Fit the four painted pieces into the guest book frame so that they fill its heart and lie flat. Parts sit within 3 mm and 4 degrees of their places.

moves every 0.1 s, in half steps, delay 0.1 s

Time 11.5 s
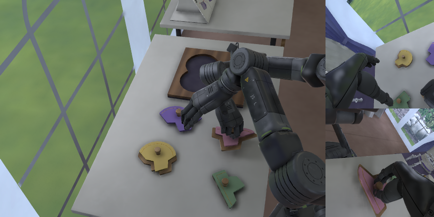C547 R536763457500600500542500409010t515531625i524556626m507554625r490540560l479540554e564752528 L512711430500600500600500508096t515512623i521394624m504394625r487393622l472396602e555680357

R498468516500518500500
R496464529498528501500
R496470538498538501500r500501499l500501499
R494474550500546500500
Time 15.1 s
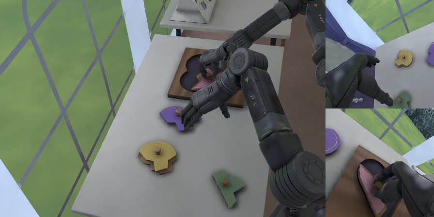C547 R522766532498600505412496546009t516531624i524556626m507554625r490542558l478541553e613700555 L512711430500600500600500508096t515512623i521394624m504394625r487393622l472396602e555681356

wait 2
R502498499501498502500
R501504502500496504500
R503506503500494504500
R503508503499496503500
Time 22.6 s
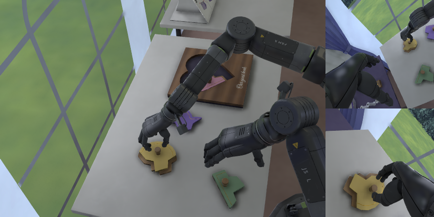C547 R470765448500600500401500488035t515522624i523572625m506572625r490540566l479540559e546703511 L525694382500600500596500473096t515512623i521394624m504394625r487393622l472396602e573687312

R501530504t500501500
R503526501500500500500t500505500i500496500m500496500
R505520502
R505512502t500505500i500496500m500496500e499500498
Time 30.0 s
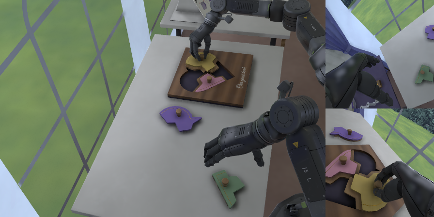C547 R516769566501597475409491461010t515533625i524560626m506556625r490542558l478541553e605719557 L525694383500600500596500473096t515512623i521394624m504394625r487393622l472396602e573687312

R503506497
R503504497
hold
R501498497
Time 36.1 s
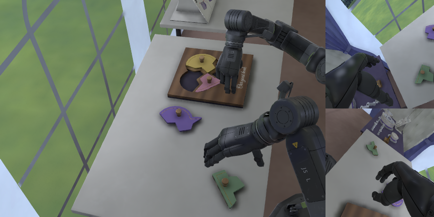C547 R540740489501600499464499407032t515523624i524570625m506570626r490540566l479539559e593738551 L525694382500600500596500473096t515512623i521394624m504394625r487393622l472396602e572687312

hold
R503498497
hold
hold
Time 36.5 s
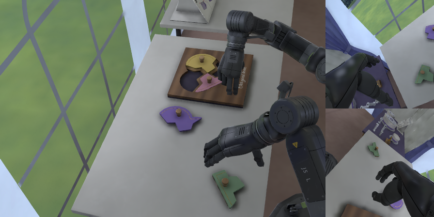C547 R540740488500600500465500406032t515523624i524570625m506570626r490540566l479539559e592738551 L525694383500600500596500473096t515512623i521394624m504394625r487393622l472396602e572687312

hold
R500500489500496500500t500498500i500502500m500502500
R497504475500490500500
R494510457501480502500
R491516443501474502500
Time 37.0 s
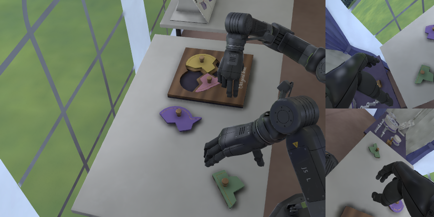C547 R540740485500600500470500405035t515522624i524572625m506572626r490540566l479539559e590739550 L525694383500600500596500473096t515512623i521394624m504394625r487393622l472396602e572687312

R487520430500468500500
R485524418500462500500
R483524414500460500500
R485526412500460500500
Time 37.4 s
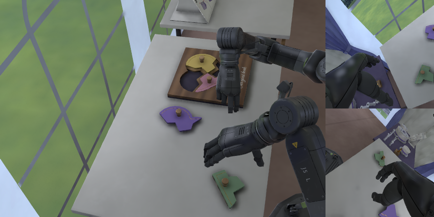C547 R537745471500600500493500400036t515521624i524572625m506572626r490540566l479539559e576745541 L525695383500600500596500473096t515512623i521394624m504394625r487393622l472396602e572687312

R485524412500460500500e431512435
R485526412501460502500e438504436
R483526414499460503500e441506431
R483526414498460501500e444510423
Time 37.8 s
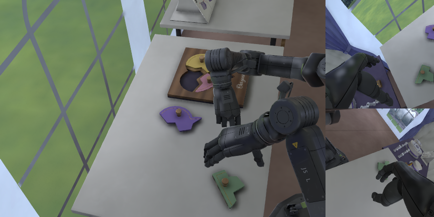C547 R533751453500600501521501402036t515521624i524572625m506572626r490540566l479539559e561748527 L525694382500600500596500473096t515512623i521394624m504394625r487393622l472396602e572687312

R483520414498460501500e445494425
R483510412500460500500e447482424
R483506414500460500500e448476422
R483506414498460501500e452468422
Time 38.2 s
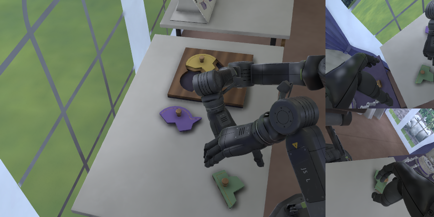C547 R529755436500600501547500412036t515521624i524572625m506572626r490540566l479539559e550748512 L525694382500600500596500473096t515512623i521394624m504394625r487393622l472396602e572687312

R484510420498462501500e461474423
R487514428499466503500e469484422
R489520440500472500500e479494431
R492524454498478501500e487490451
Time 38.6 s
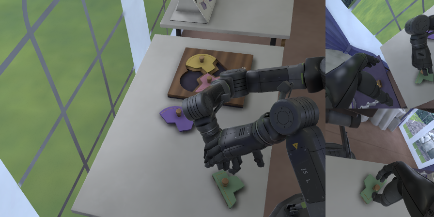C547 R526757420500600500568500427036t515521624i524572625m506572626r490540566l479539559e542743496 L525695382500600500596500473096t515512623i521394624m504394625r487393622l472396602e572687312

R495528470498484501500e492488473
R497528482499490503500e496496489
R499522492e498504494
R499514498
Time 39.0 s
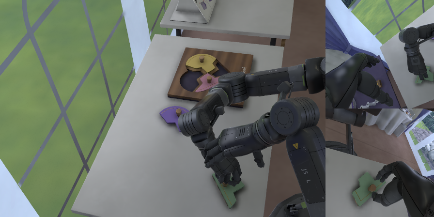C547 R525763414500600500575500434036t515521624i524572625m506572626r490540566l479539559e540741489 L525695382500600500596500473096t515512623i521394624m504394625r487393622l472396602e572687312

hold
R503500503
hold
hold
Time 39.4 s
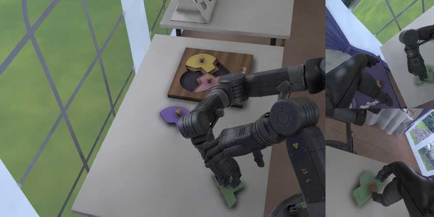C547 R525765414499600500575500434036t515521624i524572625m506572626r490540566l479539559e540742489 L525694382500600500596500473096t515512623i521394624m504394625r487393622l472396602e572687312

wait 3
R501500504
hold
R501500504
hold
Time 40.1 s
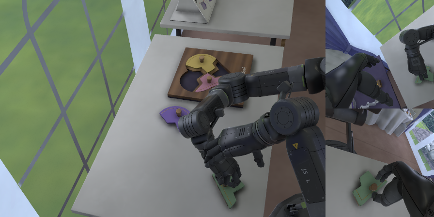C547 R525765414499600500575500434036t515521624i524572625m506572626r490540566l479539559e540742489 L525695382500600500596500473096t515512623i521394624m504394625r487393622l472396602e572687312

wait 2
R504506500
R504516499499500498500
R504526499
R503530501t500503500i500498500m500496500
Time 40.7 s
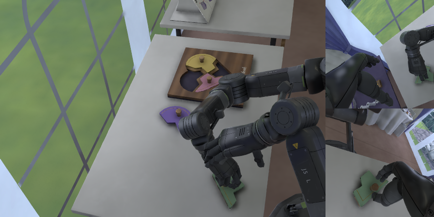C547 R525767414500600500575500434036t515521624i524572625m506572626r490540566l479539559e541743490 L525694382500600500596500473096t515512623i521394624m504394625r487393622l472396602e572687312

R503526501t500505500i500496500m500494500
R503518501t500505500i500496500
R503510501t500505500i500496500m500494500
R501506502t500504500i500496500m500494500
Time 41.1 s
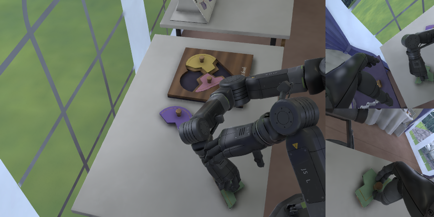C547 R525772414500600500575500434026t515526624i524568625m506567626r490540566l479539559e542746490 L525695382500600500596500473096t515512623i521394624m504394625r487393622l472396602e572687312

Rt500504500i500496500m500494500
Rt500504500i500496500m500494499
Rt500504500i500496500m500494500
Rt500504500i500495500m500495500
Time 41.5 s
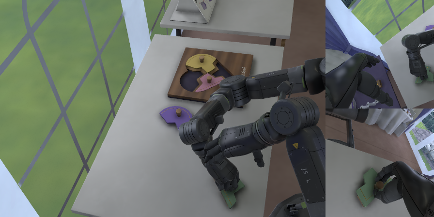C547 R525773414500600500575500434016t515530624i524563625m506559625r490540566l479539559e542747490 L525694382500600500596500473096t515512623i521394624m504394625r487393622l472396602e572687312

Rt500505500i500495500m500499500
R503498501t500501500i500495500m500501499
R503494501i500495500
R503486501t500505499i499499500m500496499
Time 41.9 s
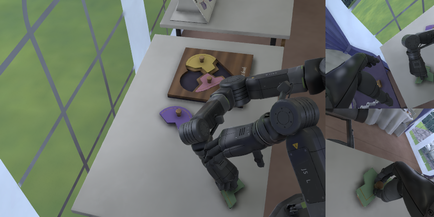C547 R525773414500600500575500434012t515532625i524559626m506558625r490540566l479539559e542747490 L525695382500600500596500473096t515512623i521394624m504394625r487393622l472396602e572687312

R503468501t500509498i499499499m500495499r500500498l500500498
R503454501t500507498i499500499m500496499r500500497
R503448501i500498499l500500497
R501454502r500500497
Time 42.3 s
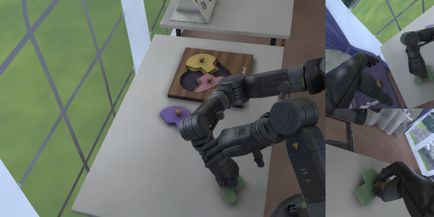C547 R525767414500600500575500434010t516533625i524559626m506557626r490540564l479539557e541744489 L525694382500600500596500473096t515512623i521394624m504394625r487393622l472396602e572687312

R500468500l500501498
Ri499497499r500501498
R503496501t500506499m500496499r500501498l500501498
Rt500507498m500496498r500501498
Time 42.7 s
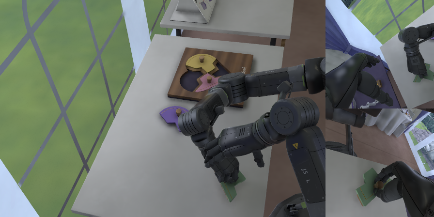C547 R525762414500600500575500434010t516533624i524559625m506557626r490541561l479540555e540741488 L525695382500600500596500473096t515512623i521394624m504394625r487393622l472396602e572687312

Rr500501498
R503492507500504500500l500500499
R503482518500512500500r499501498
R504474537500522500500
R507472555500532500500e517494571
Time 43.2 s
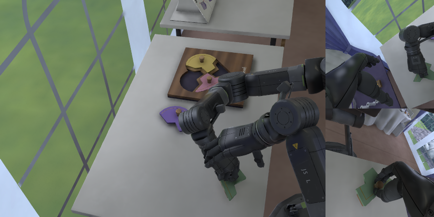C547 R525760415500600500573500432010t516533624i524559625m507557625r490542559l478541553e540741490 L525695382500600500596500473096t515512623i521394624m504394625r487393622l472396602e572687312

R508476574500544500500
R509480589500554500500
R510484597498560501500
R511488599498562501500
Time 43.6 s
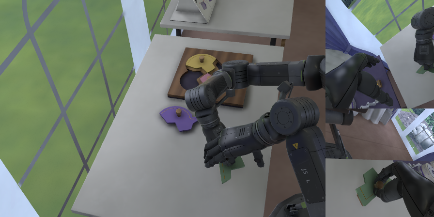C547 R526756429500600500551500414010t516533624i524559625m507557625r490542558l478540553e545741508 L525694382500600500596500473096t515512623i521394624m504394625r487393622l472396602e572687312

R511488599500562500500
R511490599500562500500
R511494599500562500500
R511496599500562500500e601470593
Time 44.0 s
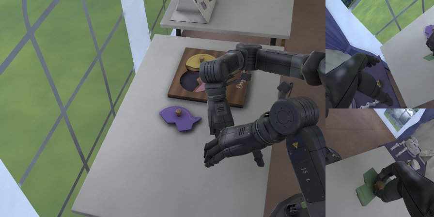C547 R528754449499600499509499400010t516533624i524559625m507557625r490542558l478540553e560740530 L525694382500600500596500473096t515512623i521394624m504394625r487393622l472396602e572687312

R511496599502562499500
R510496597503562501500
R510498597501562502500
R511496599501562502500
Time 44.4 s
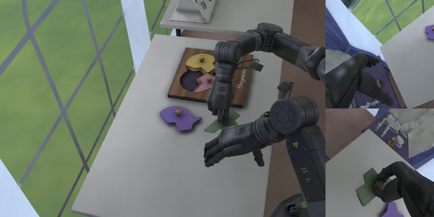C547 R530753468499600500466499406009t516533624i524559625m507557625r490542558l478540553e581733548 L525694383500600500596500473096t515512623i521394624m504394625r487393622l472396602e572687312

R511496599501562502500
R512496596501562502500
R510498597500562500500
R510498597502562499500
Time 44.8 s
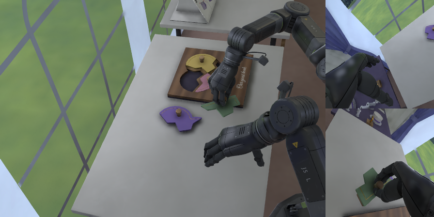C547 R531753489498600500430499429009t516533624i524559625m507557625r490542558l478540553e606719557 L525694383500600500596500473096t515512623i521394624m504394625r487393622l472396602e572687312

R510500597502562499500
R510498597503562501500e577442489
R510500597503562501500e566452487
R510500597503562501500e552462486
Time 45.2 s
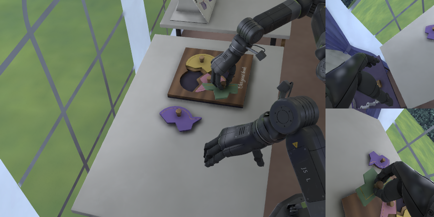C547 R533754508499600502406499465009t516533624i524559625m507557625r490542558l478540553e624704556 L525694383500600500596500473096t515512623i521394624m504394625r487393622l472396602e572687312

R510504597503562501500e540468486
R510506597501562502500e532476488
R511508593500560500500
R508510587502558499500
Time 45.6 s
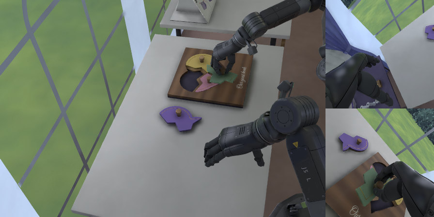C547 R535755528499600503400499507009t516533624i524559625m507557625r490542558l478540553e633698553 L526694383500600500596500473096t515512623i521394624m504394625r487393622l472396602e572687312

R508512574502550499500
R506514560503540501500t500506499m499495498
R507514545502528499500
R505516528502518499500
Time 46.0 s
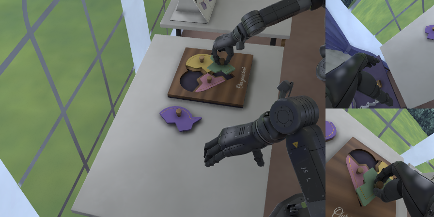C547 R536758544500600503409499542009t516533624i524559625m506557625r490542558l478540553e634695552 L525694383500600500596500473096t515512623i521394624m504394625r487393622l472396602e572687312

R501520514500510500500
R501528504
R499528498
R501524497
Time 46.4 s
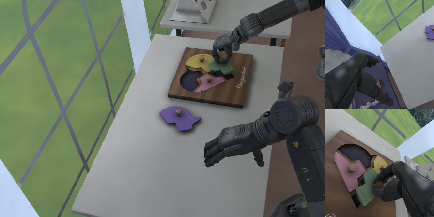C547 R536763549501600503413499550009t516533625i524559625m506556625r490542558l478540553e633696553 L526694383500600500596500473096t515512623i521394624m504394625r487393622l472396602e572687312

R501512497
hold
R501498497
hold
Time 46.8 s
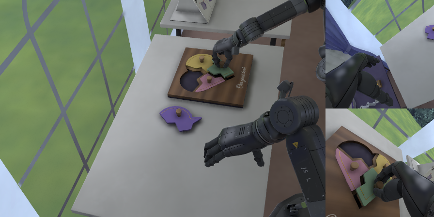C547 R536766548501600503413499549009t516533625i524559625m506556625r490542558l478540553e632697553 L526694383500600500596500473096t515512623i521394624m504394625r487393622l472396602e572687312

hold
hold
hold
R500496496
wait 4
R505500496499500503500
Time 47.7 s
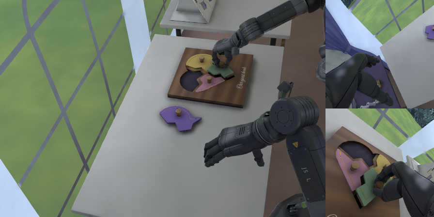C547 R536766548501600503413499549009t516533625i524559625m506556625r490542558l478540553e632697553 L526694383500600500596500473096t515512623i521394624m504394625r487393622l472396602e572687312

R506502493498498505500
R504506494
R503506497
R503506497
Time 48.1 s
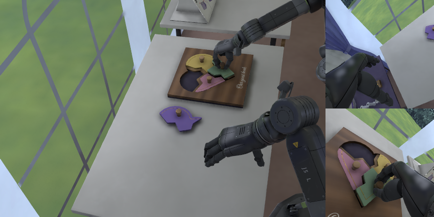C547 R537768547498600502413497549009t516533625i524559625m506556625r490542558l478540553e633696553 L526694383500600500596500473096t515512623i521394624m504394625r487393622l472396602e572687312

R506504498t499506498i500496499
R506504498
R504506499
R501506497
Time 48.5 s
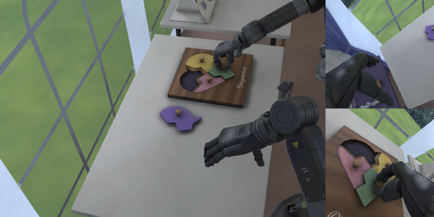C547 R537769547498600502413497549009t515533624i524558625m506556625r490542558l478540553e633696553 L526694383500600500596500473096t515512623i521394624m504394625r487393622l472396602e572687312

R501506497
R501504497
R501502497
R501500497
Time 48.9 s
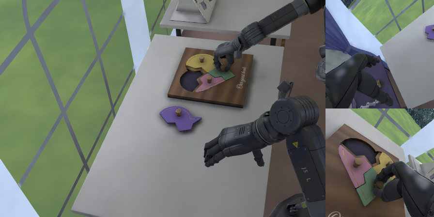C547 R537771547498600502413497549009t515533624i524558625m506556625r490542558l478540553e633697553 L525694383500600500596500473096t515512623i521394624m504394625r487393622l472396602e572687312

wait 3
Rt500503499i499499499m500498499
R501496497t500499500i500499500m500499500
R501494497i500501500m500501500
Rt500498500i500502500m500502500
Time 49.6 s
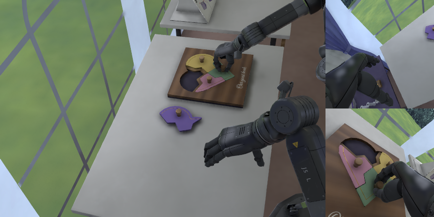C547 R537771547498600502413498549010t515532624i524559626m506557625r490542558l478540553e632697553 L525694383500600500596500473096t515512623i521394624m504394625r487393622l472396602e572687312

R501492497t500498500i500503500m500503500
Rt500497500i500503500m500503500
Rt500492500i500508500m500511500r500499502l500500502
Ri500508500m500513499r500498503l501498503
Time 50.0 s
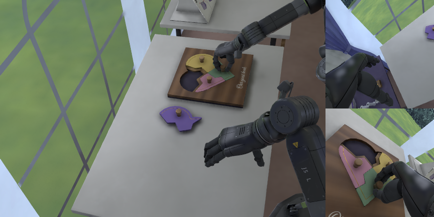C547 R537770547498600502413498549017t515530624i524562626m506561626r490542558l478540553e633697553 L526694383500600500596500473096t515512623i521394624m504394625r487393622l472396602e572687312

Rt500495500m501511499r500499503l501498503
Ri499503500m501503500l501499503
Rm500499501r500500502
R502492499t500498500i500502500m500500501
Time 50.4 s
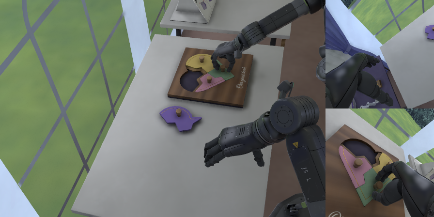C547 R537770547498600502413497549032t515524624i524570626m506572625r490541562l479539557e633697553 L526694383500600500596500473096t515512623i521394624m504394625r487393622l472396602e572687312

R502482499i500502500r500500502l500500502
R502468499r500500502
R501454497r500500502
R497450493r500500502
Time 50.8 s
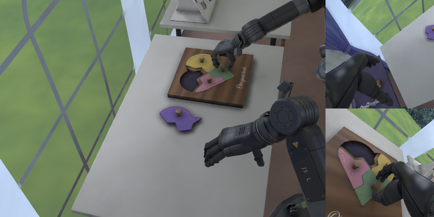C547 R537766547498600502413497549035t515522624i524572626m506572626r490541564l478539559e633696552 L526694383500600500596500473096t515512623i521394624m504394625r487393622l472396602e572687312

R489454483
R475462469r500499501
R460470453
R446476440497500499500
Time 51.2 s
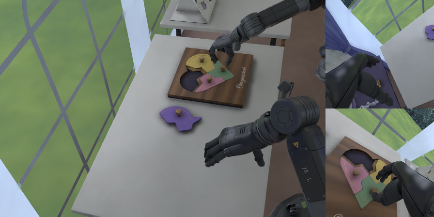C547 R534758543498600502413497549035t515522624i524572626m506572626r490540566l478539559e633696553 L526694383499600500596500473096t515512623i521394624m504394625r487393622l472396602e572687312

R436482424
R430488416 L501498497
R427492413
R426496415e357636481
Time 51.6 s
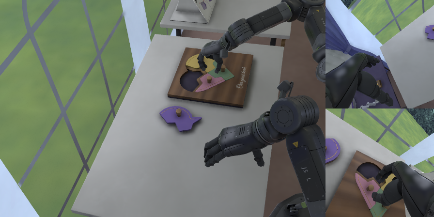C547 R521755528499600501413499549035t515522624i524572626m506572626r490540566l478539559e615710557 L526694383499600500596500473096t515512623i521394624m504394625r487393622l472396602e572687312

R428498415e359616459
R427498413500500500500e363588442
R429502412e377564434
R432506415499500498500e392544433
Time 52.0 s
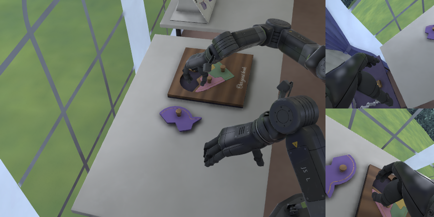C547 R506755512499600500413499549035t515522624i524572626m506572626r490540566l478539559e587733550 L525694383500600500596500473096t515512623i521394624m504394625r487393622l472396602e572687312

R437510422
R446516433
R455524445
R467526459
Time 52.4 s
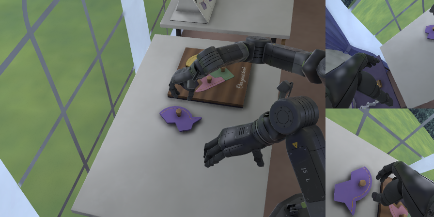C547 R494758497500600500413500549035t515522624i524572626m506572626r490540566l478539559e568741537 L525694382500600500596500473096t515512623i521394624m504394625r487393622l472396602e572687312

R481530473
R492526486
R498520494
R499510498
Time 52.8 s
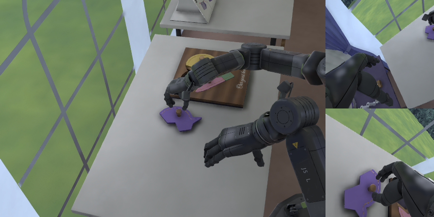C547 R490763492500600500413500549035t515522624i524572626m506572626r490540566l478539559e564744532 L525694382500600500596500473096t515512623i521394624m504394625r487393622l472396602e572687312

hold
hold
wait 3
R504498500
hold
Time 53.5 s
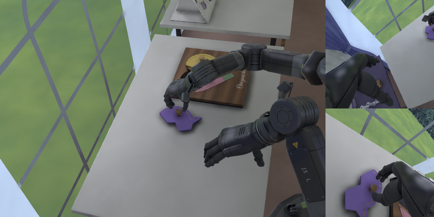C547 R490765492500600500413500549035t515522624i524572626m506572626r490540566l478539559e564745532 L525694382500600500596500473096t515512623i521394624m504394625r487393622l472396602e572687312

hold
hold
R502506499
R502518499
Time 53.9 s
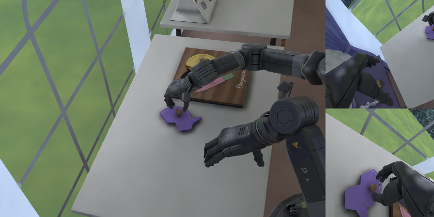C547 R490765492500600500413500549035t515522624i524572626m506572626r490540566l478539559e564745532 L525694382500600500596500473096t515512623i521394624m504394625r487393622l472396602e572687312

R502528499
R501528497t500503500i500497500m500496500
R502524499t500505500i500495500m500494500
R502518499t500505500i500495500
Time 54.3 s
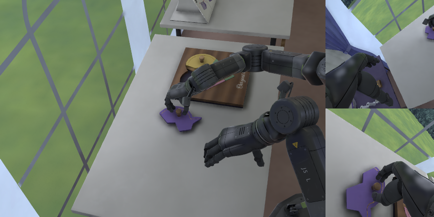C547 R490770492500600500413500549032t515523624i524570626m506570626r490540566l478539559e566747532 L525694382500600500596500473096t515512623i521394624m504394625r487393622l472396602e572687312

R502510499498500501500t500505500i500494500m500494500
R502504499t500504500i500494500m500494500
R502500499t500504500i500494500m500494500
Rt500504500i500494500m500494500
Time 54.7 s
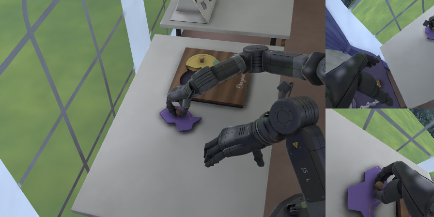C547 R490773492500600499413500549019t515529624i524563626m506563626r490540566l478539559e567748533 L525694382500600500596500473096t515512623i521394624m504394625r487393622l472396602e572687312

Rt500504500i500494500m500494500
R502498499t499500500i500494500m500494500
Rt500499500i500494500m500494500
Rt500505499i499498499m500498499
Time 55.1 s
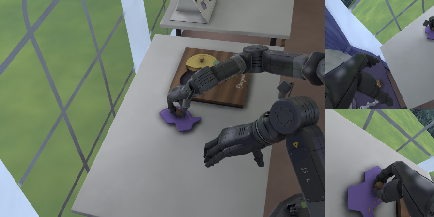C547 R490773492500600499413500549012t515530625i524557626m506556626r490540566l478539559e567748533 L525694382500600500596500473096t515512623i521394624m504394625r487393622l472396602e572687312

R502494499t501510497i499498498m500499498r500500497l501501498
R502484499
R502468499t501510498i500496499m500496499r500500497l501500497
R502454499m500495499r500500497l500500498
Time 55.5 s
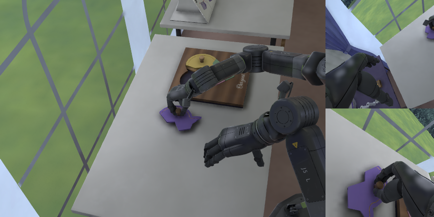C547 R490771492500600500413500549010t515533624i524558625m507557625r490540564l479540557e566748533 L525694382500600500596500473096t515512623i521394624m504394625r487393622l472396602e572687312

R501448497t500507499i499494499l500500498
R502450499t500508498r500500497l500501498
R502466499
hold
